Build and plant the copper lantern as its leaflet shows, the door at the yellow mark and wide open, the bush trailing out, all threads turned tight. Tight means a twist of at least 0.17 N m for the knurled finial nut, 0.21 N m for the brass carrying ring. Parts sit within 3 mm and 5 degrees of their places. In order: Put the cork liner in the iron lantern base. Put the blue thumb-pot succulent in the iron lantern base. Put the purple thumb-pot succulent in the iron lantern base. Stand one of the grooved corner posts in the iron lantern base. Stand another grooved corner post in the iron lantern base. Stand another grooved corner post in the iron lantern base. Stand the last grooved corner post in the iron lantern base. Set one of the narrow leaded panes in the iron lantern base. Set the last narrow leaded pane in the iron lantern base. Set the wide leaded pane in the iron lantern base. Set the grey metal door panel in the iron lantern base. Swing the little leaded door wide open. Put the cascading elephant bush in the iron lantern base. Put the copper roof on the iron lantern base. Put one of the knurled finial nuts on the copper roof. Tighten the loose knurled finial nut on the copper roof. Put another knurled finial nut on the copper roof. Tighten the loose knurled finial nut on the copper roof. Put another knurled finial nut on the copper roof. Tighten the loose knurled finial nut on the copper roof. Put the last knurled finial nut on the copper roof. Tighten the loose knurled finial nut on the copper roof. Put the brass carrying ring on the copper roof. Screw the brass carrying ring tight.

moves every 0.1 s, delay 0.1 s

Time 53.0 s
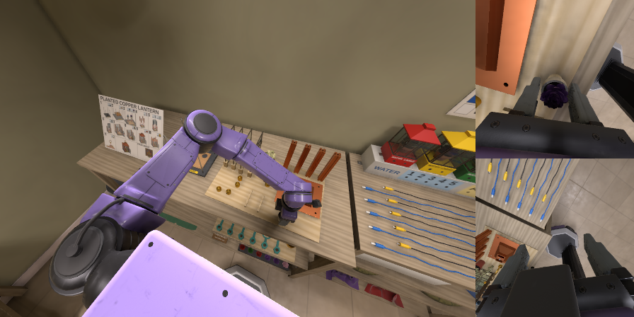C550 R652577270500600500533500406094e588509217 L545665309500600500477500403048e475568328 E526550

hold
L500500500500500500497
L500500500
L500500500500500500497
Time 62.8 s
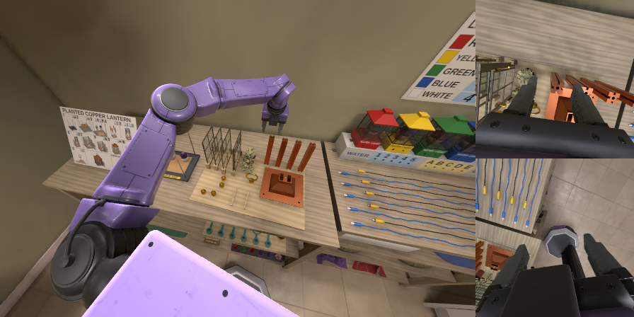C550 R652577270500600500533500406094e587509218 L536616388506597525597500476057e462553330 E526550

R495498505
hold
L500500500
hold
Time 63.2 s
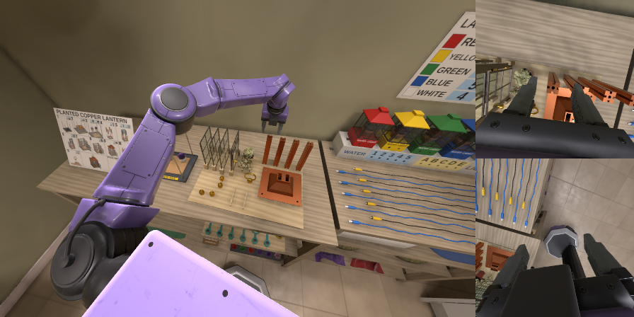C550 R652576270501600500533500406094e589509217 L536616388507597525597500476057e463552329 E526550

hold
hold
hold
hold
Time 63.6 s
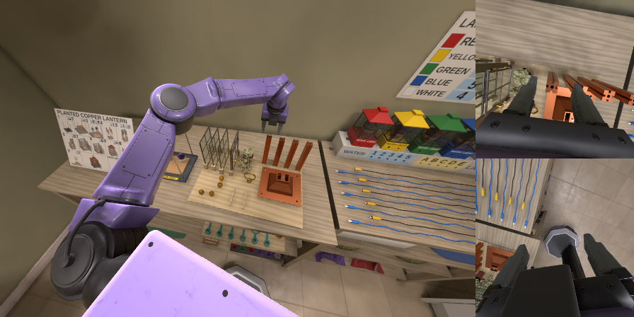C550 R652577271500600500533500406094e588509218 L536616388506597525597500476057e462552329 E526550

hold
hold
L501508499500500500497
L500518500
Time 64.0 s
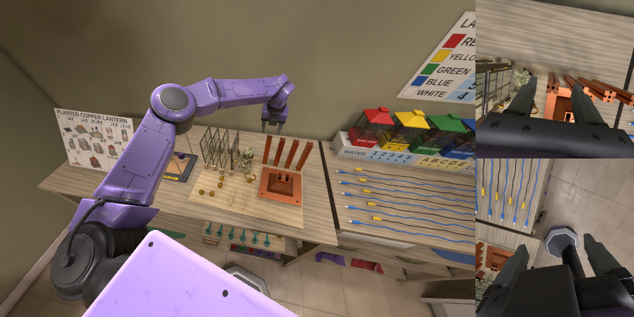C550 R652577270500600500533500406094e588509217 L536616388506597525597500476057e462552329 E526550

L499534501
L499544501500500500497
L500545500
L501539500500500500497
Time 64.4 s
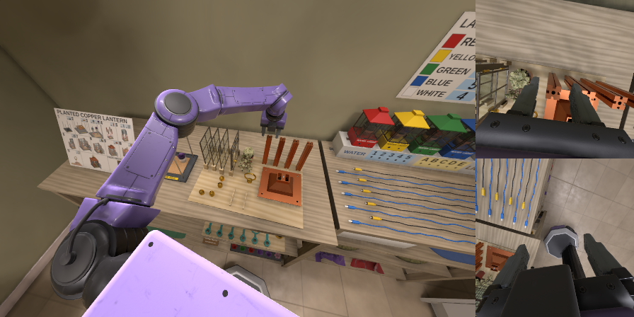C550 R652577271500600500533500406094e588509217 L536626388506597525597500476051e463557330 E526550

L500528500
L500519500501500500497
hold
hold
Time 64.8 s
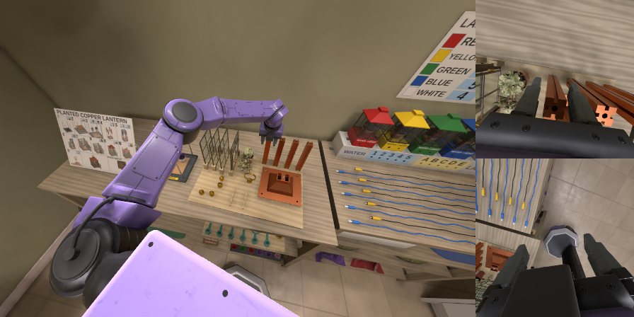C550 R652577270500600500533500406094e588509217 L536637389506597525597500476045e464563331 E526550

L500500500
hold
hold
L500500499500500500460
L500500499500500500460
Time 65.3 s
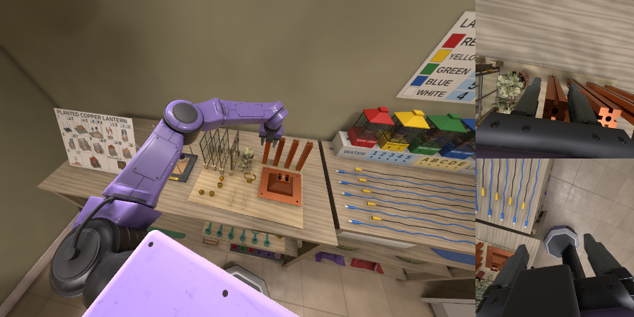C550 R652577271500600500533500406094e588509217 L536638389506596526597500476040e464563331 E526550

L500500500500500500472
hold
L500496500
L500489500
L500478500
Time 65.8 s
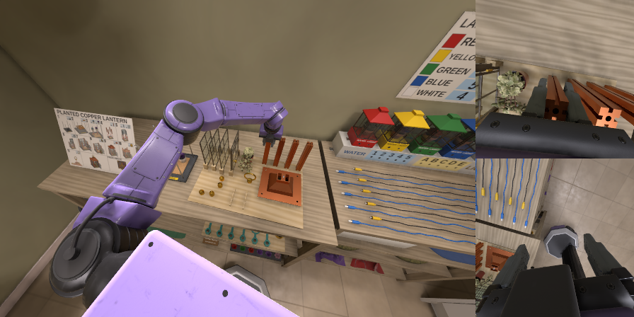C550 R652577271500600500533500406094e588509217 L536638388506596526597500476028e464563331 E526550

L499469500
L498465499
L496467499500499500500
L490466499500497500500
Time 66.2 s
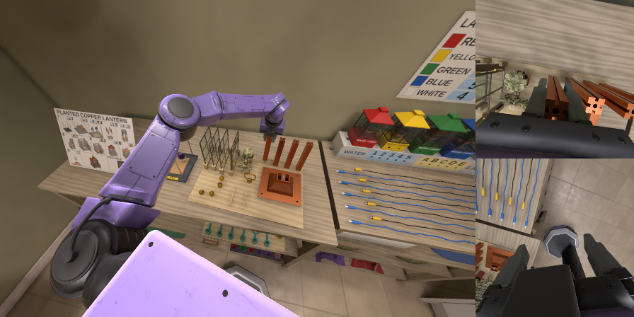C550 R652577270500600500533500406094e588509217 L536629388506596526597500476028e463558331 E526550

L482458499500493500500
L472448499500489500500
L463441499500485501500
L455440499500481501500
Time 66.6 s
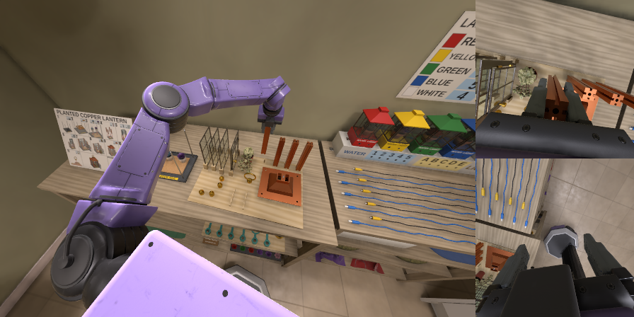C550 R652577270500600500533500406094e588509217 L530615388505596526599500483028e457550329 E526550

L449442501500478501500
L444447503500475501500
L439453505501473501500
L435458506501471500500
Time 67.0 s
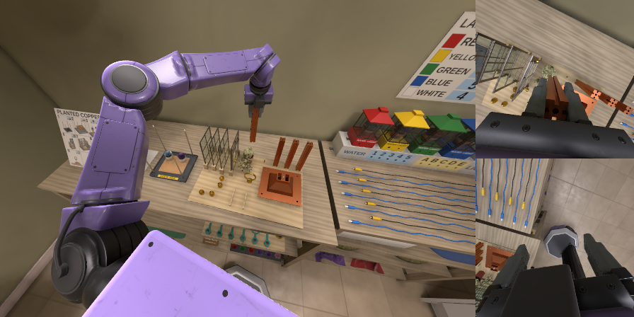C550 R652577271500600500533500406094e588509217 L514594388497596527600500508028e446539326 E526550

L431464506501470500500
L428469507501469500500
L425475507501469501500
L424481508501468501500
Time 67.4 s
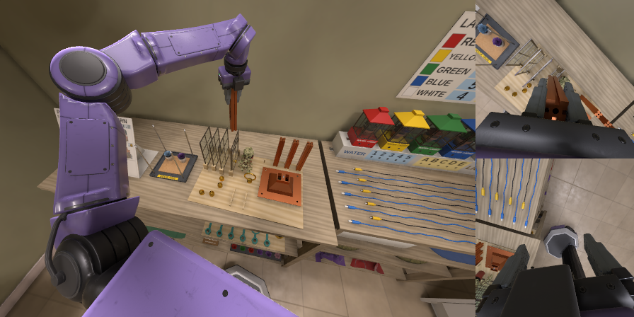C550 R652577270500600500533500406094e588509217 L490581390488596526590500543028e434533320 E526550

L424486509501469500500
L423491509501469500500
L423495509501470500500
L422498509502471500500
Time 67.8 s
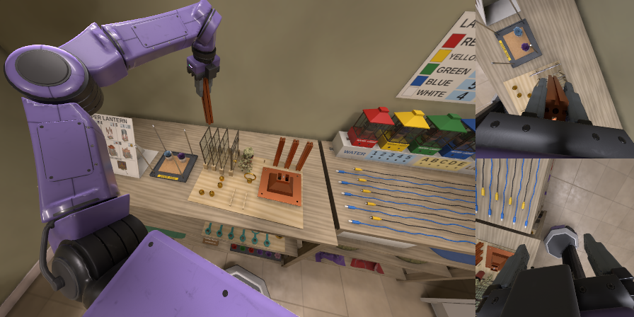C550 R652577270500600500533500406094e588509217 L463575393480596521568499573028e423532316 E526550

L423501510502473500500
L423505509501476500500
L423508509501478501500
L424509509501481501500
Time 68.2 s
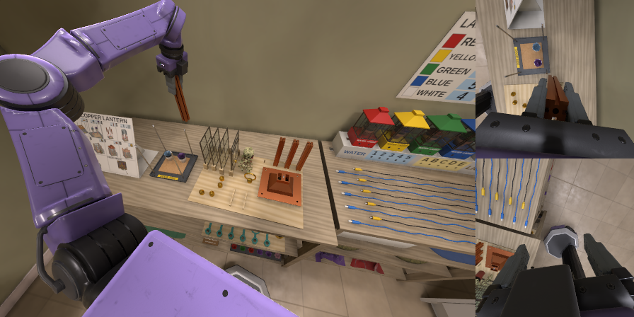C550 R652577270500600500533500406094e588509217 L436575397474596515540497591028e414535314 E526550

L425510508501485501500
L431511507501489500500
L440510505
L454508504
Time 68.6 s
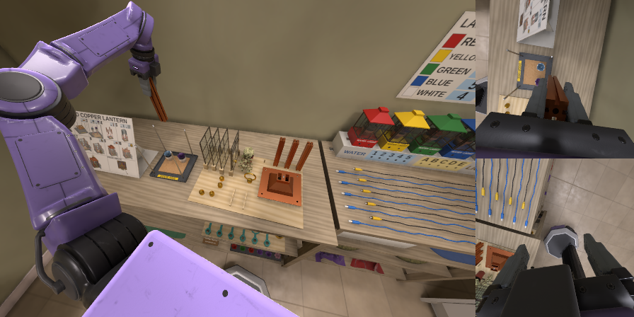C550 R652577270500600500533500406094e588509217 L410579399472595510522496598028e408539312 E526550

L467506502
L481507501
L492509500
L498508500
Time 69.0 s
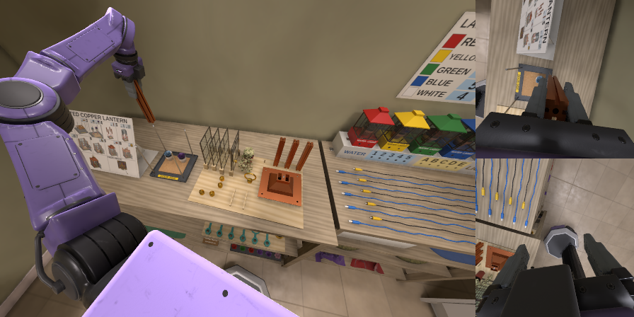C550 R652577270500600500533500406094e588509217 L396582400472595510519496598028e405542312 E526550

L500505500
hold
hold
hold
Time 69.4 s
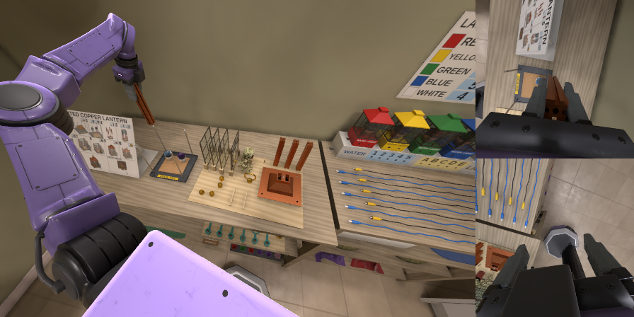C550 R652577270500600500533500406094e588509217 L396584400471595510520496598028e404544312 E526550

hold
L500501500
L500504501
L500506501
L501507500
L501506499
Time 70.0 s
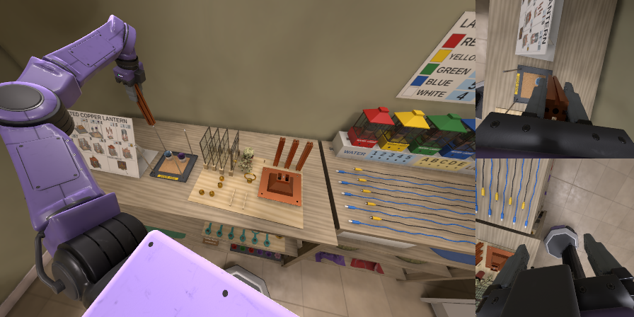C550 R652577270500600500533500406094e588509217 L396585401471595510519496598028e404544312 E526550

L501505498
L501505498
L501505498
L501505499
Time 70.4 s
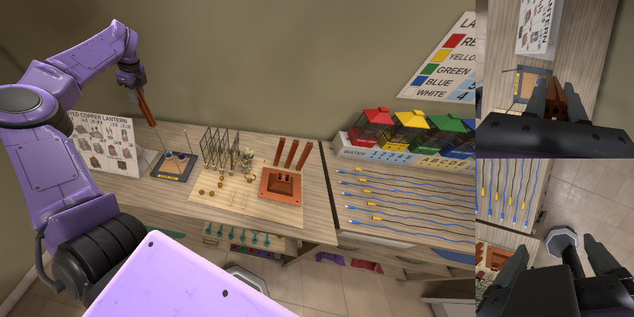C550 R652577270500600500533500406094e588509217 L396587400471595510519496598028e402545312 E526550

L501504500
L501503500
hold
hold
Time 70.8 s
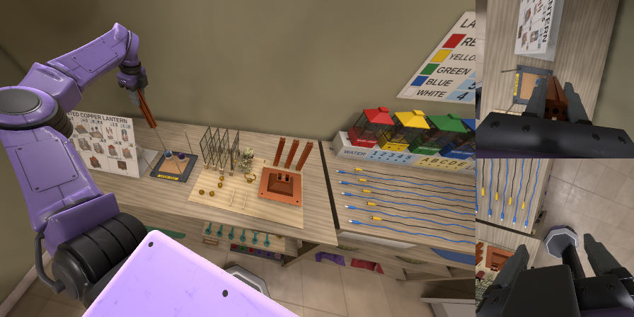C550 R652577270500600500533500406094e588509217 L396589400471595510520496598028e402546312 E526550

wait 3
L501499499
hold
hold
L499502502497500498500
L497508504496499497500
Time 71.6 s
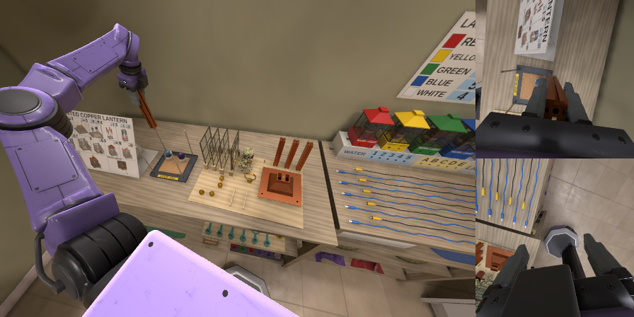C550 R652577270500600500533500406094e588509217 L396589400471595510520496598028e402546312 E526550

L498522505496499497500
L499536503497500498500
L500550501
L500559500
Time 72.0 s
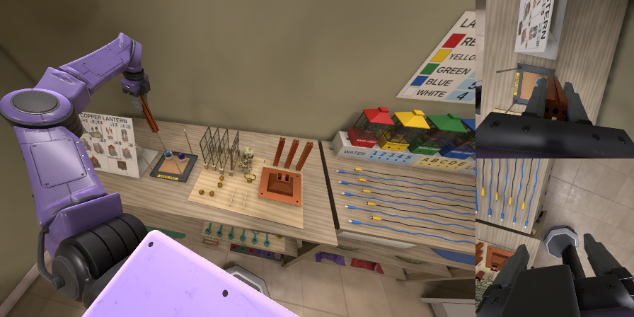C550 R652577270500600500533500406094e588509217 L395598402474596505519500598028e404548315 E526550

L499563500500500500500
L500562500
L500556500
L501549500
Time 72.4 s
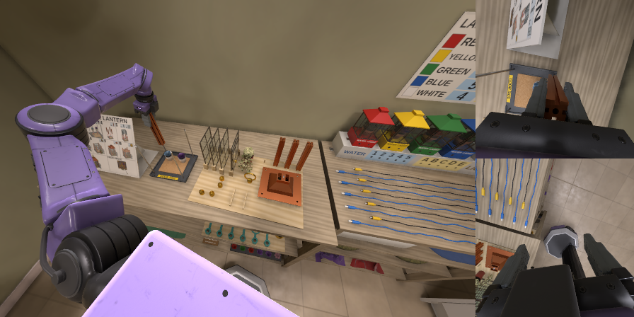C550 R652577270501600500533500406094e588509217 L395620402474596505519500598028e402556316 E526550

L501540499
L501531499
L501521500
L501513500
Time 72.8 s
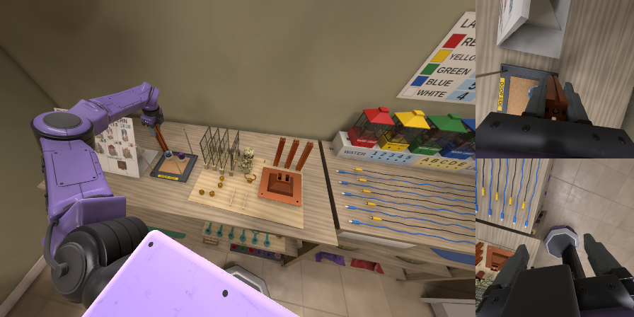C550 R652577270501600500533500406094e588509217 L395635402474596505519500598028e401562317 E526550

hold
hold
hold
L501499499500500500517
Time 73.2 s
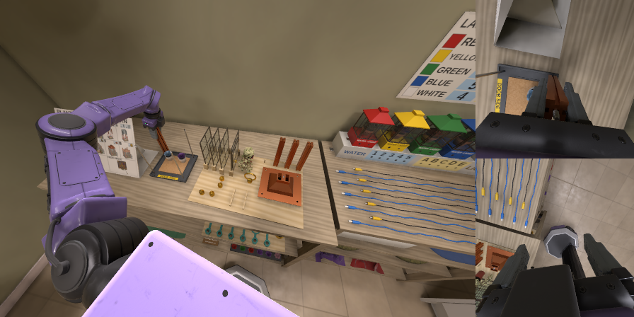C550 R652577270501600500533500406094e588509217 L395637402474596505519500598028e402563318 E526550

hold
hold
L499500500
L499499500
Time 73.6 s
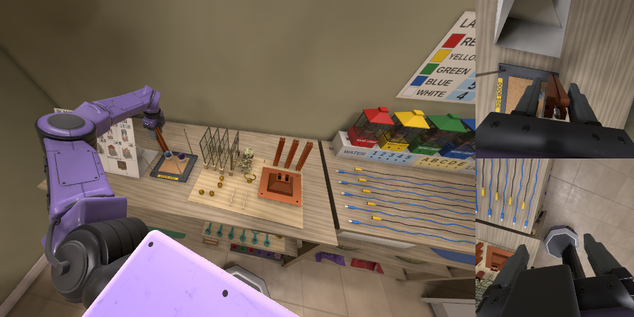C550 R652577271500600500533500406094e588509217 L395637402474596505519500598045e401563318 E526550

L499493500
L500483500
L500470500
L501460500
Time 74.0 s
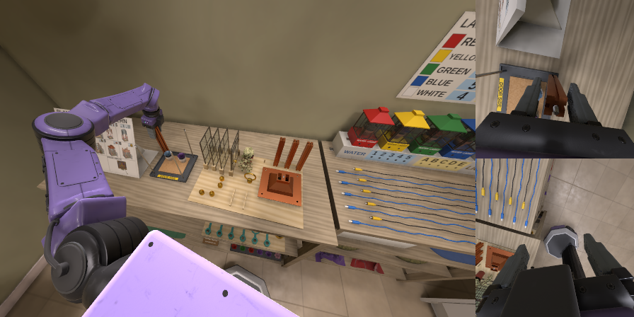C550 R652577270500600500533500406094e588509217 L395634402474596505519500598045e401562317 E526550

L500461500
L502468499
L508479498
L518486497500502500500
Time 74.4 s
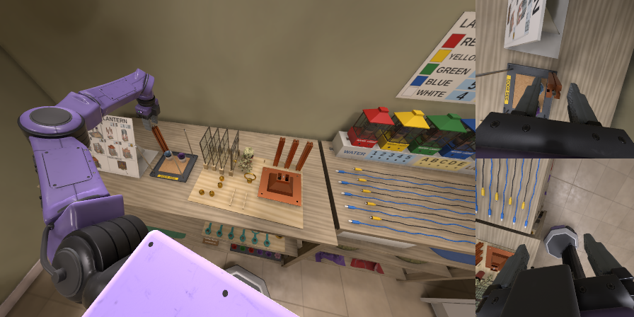C550 R652577271500600500533500406094e588509218 L395621402474596505519500598045e401558316 E526550

L536489495500505500500
L552488492500509499500
L566486490500513498500
L572484489500517497500
